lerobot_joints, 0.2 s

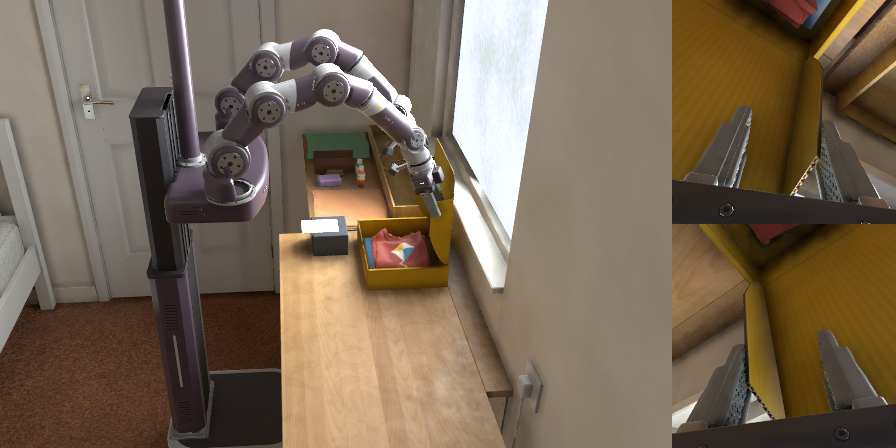R joints -10 40 25 69 -14 25 43, 620 -111 252, 38 -3 -92, 34 93 11, 54. L joints -12 42 19 74 -15 24 45, 617 101 254, 38 3 -92, -33 94 -10, 53. Torso joints 881. Base. Camera 223 -1779 1209, 6 86 -51, 100 -7 0
{"right_j1.pos": -10.2, "right_j2.pos": 39.8, "right_j3.pos": 25.0, "right_j4.pos": 69.0, "right_j5.pos": -13.7, "right_j6.pos": 25.0, "right_j7.pos": 43.0, "right_grip.pos": 58, "left_j1.pos": -11.5, "left_j2.pos": 41.9, "left_j3.pos": 19.3, "left_j4.pos": 73.6, "left_j5.pos": -15.5, "left_j6.pos": 24.2, "left_j7.pos": 45.2, "left_grip.pos": 56, "t1.pos": 880.9, "forward.pos": 0.0, "left.pos": 0.0, "turn_left.pos": 0.0}

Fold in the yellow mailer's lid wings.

{"right_j1.pos": -10.1, "right_j2.pos": 39.2, "right_j3.pos": 24.9, "right_j4.pos": 70.2, "right_j5.pos": -11.8, "right_j6.pos": 23.6, "right_j7.pos": 35.6, "right_grip.pos": 59, "left_j1.pos": -11.6, "left_j2.pos": 41.2, "left_j3.pos": 19.4, "left_j4.pos": 74.8, "left_j5.pos": -14.7, "left_j6.pos": 22.5, "left_j7.pos": 38.6, "left_grip.pos": 56, "t1.pos": 881.0, "forward.pos": 0.0, "left.pos": 0.0, "turn_left.pos": 0.0}
